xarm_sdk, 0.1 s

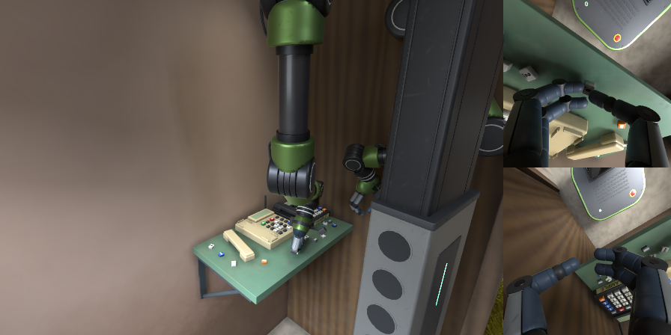R 153 -255 928, 0 0 -100, 36 93 0, 18, tips 0 -18 130, 12 17 131, -12 17 130. L 253 6 816, 17 5 -98, -56 83 -5, 2, tips 0 10 129, 12 -13 131, -12 -5 129. Base. Camera -318 615 1392, 77 -56 -30, -59 -81 0
right.set_servo_cartesian([153.2, -255.1, 928.2, -180.0, -0.2, 158.9])
right.set_gripper_position(124)
right.move_thumb(0.0, -18.4, 129.8)
right.move_index(11.5, 17.4, 130.9)
right.move_middle(-11.5, 16.9, 130.3)
left.set_servo_cartesian([253.4, 6.1, 815.8, -176.9, 9.5, -145.4])
left.set_gripper_position(16)
left.move_thumb(0.0, 10.4, 128.6)
left.move_index(11.5, -12.6, 131.4)
left.move_middle(-11.5, -5.4, 128.8)
base.move(0.0, 0.0, 0.0)

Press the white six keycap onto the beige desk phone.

right.set_servo_cartesian([153.1, -255.1, 928.3, -179.9, -0.2, 158.9])
right.set_gripper_position(123)
right.move_thumb(0.0, -18.6, 129.7)
right.move_index(11.5, 17.2, 130.8)
right.move_middle(-11.5, 16.6, 130.6)
left.set_servo_cartesian([283.0, -7.9, 853.6, -176.9, 9.5, -164.9])
left.set_gripper_position(0)
left.move_thumb(0.0, 6.5, 126.6)
left.move_index(11.5, -6.5, 128.4)
left.move_middle(-11.5, -5.1, 128.6)
base.move(-0.2, 0.0, 0.0)
